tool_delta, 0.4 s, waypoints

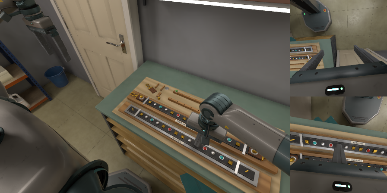R 181 607 256, 0 100 0, -82 -1 57, 0. L -442 331 592, 0 100 0, -86 0 51, 128. Base. Camera 666, -6 74 67, 100 8 0

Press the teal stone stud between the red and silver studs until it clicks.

R500499524500500500500 L499501501500500500500 B500500500
